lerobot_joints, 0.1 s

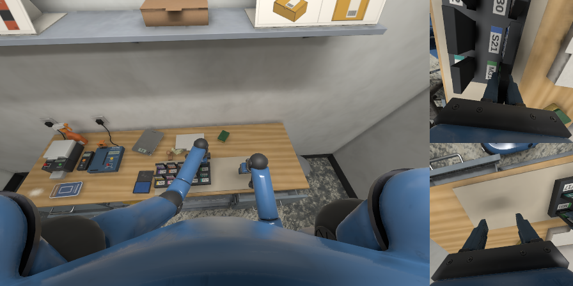R joints -3 -13 120 0 -95 3, 393 -198 174, 20 2 -98, -1 100 2, 62. L joints -22 16 70 0 -87 -68, 500 46 83, 0 0 -100, 100 1 0, 18. Torso joints 835. Base. Camera 100 -4 947, 54 -3 -84, -6 -100 0
{"right_j1.pos": -2.9, "right_j2.pos": -13.1, "right_j3.pos": 119.8, "right_j4.pos": 0.4, "right_j5.pos": -95.2, "right_j6.pos": 2.7, "right_grip.pos": 65, "left_j1.pos": -21.9, "left_j2.pos": 16.4, "left_j3.pos": 70.4, "left_j4.pos": 0.2, "left_j5.pos": -86.8, "left_j6.pos": -67.6, "left_grip.pos": 19, "t1.pos": 835.0, "forward.pos": 0.0, "left.pos": 0.0, "turn_left.pos": 0.0}

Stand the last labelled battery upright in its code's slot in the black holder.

{"right_j1.pos": -2.9, "right_j2.pos": -13.1, "right_j3.pos": 119.8, "right_j4.pos": 0.4, "right_j5.pos": -95.2, "right_j6.pos": 2.7, "right_grip.pos": 65, "left_j1.pos": -21.8, "left_j2.pos": 16.6, "left_j3.pos": 68.7, "left_j4.pos": 0.1, "left_j5.pos": -85.2, "left_j6.pos": -67.7, "left_grip.pos": 15, "t1.pos": 835.0, "forward.pos": 0.1, "left.pos": -0.1, "turn_left.pos": 0.0}
